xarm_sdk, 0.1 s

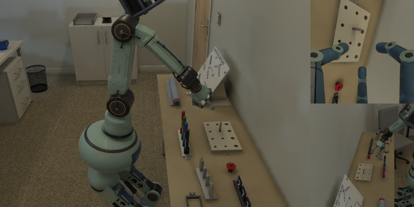R 382 146 1017, 38 48 -79, 89 3 45, 56, tips 0 -36 147, 31 18 147, -31 18 147. Base. Camera 484 -1245 1793, -23 84 -49, 97 26 -1
arm.set_servo_cartesian([381.6, 146.3, 1016.6, 150.3, -24.6, 105.1])
arm.set_gripper_position(333)
arm.move_thumb(0.0, -35.8, 146.8)
arm.move_index(31.4, 17.9, 146.8)
arm.move_middle(-30.7, 17.7, 146.9)
base.move(0.0, 0.0, 0.0)

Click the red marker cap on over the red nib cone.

arm.set_servo_cartesian([395.1, 141.7, 1022.0, 143.6, -20.0, 112.6])
arm.set_gripper_position(335)
arm.move_thumb(0.0, -36.4, 146.6)
arm.move_index(31.8, 18.0, 146.9)
arm.move_middle(-30.7, 17.6, 147.0)
base.move(-0.1, 0.0, 0.0)
